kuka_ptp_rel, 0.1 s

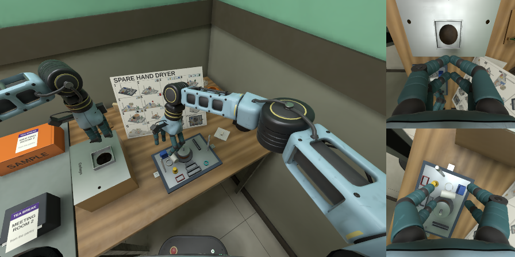R joints 83 -5 -99 53 111 -77 3, 458 107 955, -29 24 -93, 63 78 0, 58, tips 19 -37 131, 19 37 131, -19 36 131, -19 -37 131. L joints 98 70 -98 110 -88 89 70, 442 312 1041, -1 0 -100, 87 50 -1, 0, tips 19 5 130, 19 -8 131, -19 -7 130, -19 7 130. Torso joints 768. Base. Camera 131 3 1463, 63 0 -78, 1 -100 0

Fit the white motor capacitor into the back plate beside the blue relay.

R: PTP_REL {A1 -3.32, A2 2.87, A3 2.31, A4 0.76, A5 2.27, A6 2.12, A7 -0.55}
R: GRIP(57.8)
